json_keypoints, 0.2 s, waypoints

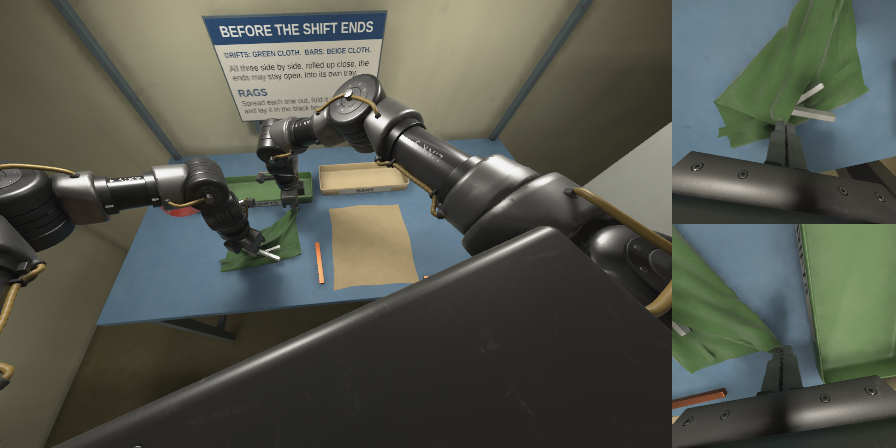R 604 -78 41, 0 0 -100, 96 -30 0, 2. L 481 88 60, 0 0 -100, -74 -68 0, 1. Base. Head -23 57. Camera 114 -27 670, 50 -21 -84, -39 -92 0
{"right": {"points": [604.0, -77.6, 161.5, 593.8, -74.6, 41.5, 614.6, -81.0, 41.5]}, "left": {"points": [480.7, 88.4, 180.3, 472.9, 80.9, 60.3, 488.6, 95.4, 60.3]}, "base": [0.0, 0.0, 0.000], "head": [-0.401, 1.001]}

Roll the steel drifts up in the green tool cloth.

{"right": {"points": [604.0, -77.6, 161.5, 594.9, -75.0, 41.4, 614.0, -80.9, 41.5]}, "left": {"points": [492.0, 94.5, 191.6, 484.2, 88.2, 71.5, 502.6, 101.3, 71.7]}, "head": [-0.399, 1.001]}
